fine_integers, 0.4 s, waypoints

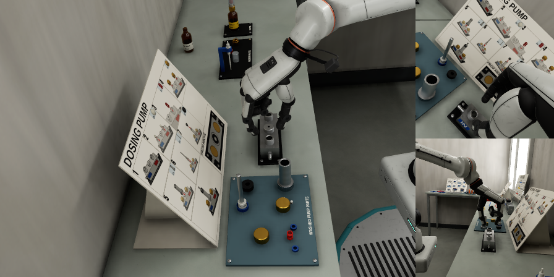R 498 -95 93, 1 0 -100, 100 8 1, 25, tips 21 33 176, 22 99 178, 9 61 105, -14 57 93, -30 55 84. Camera 636 726 793, 1 -76 -65, -99 10 -14
49848,-9454,9309,21289,22963,44,2526,2113,3347,17645,2184,9870,17820,876,6135,10466,-1375,5715,9348,-3034,5515,8427

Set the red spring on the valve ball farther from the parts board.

50150,4379,13270,19825,24279,61,2490,2127,3354,17676,2163,9877,17825,867,6155,10558,-1381,5730,9435,-3015,5522,8459
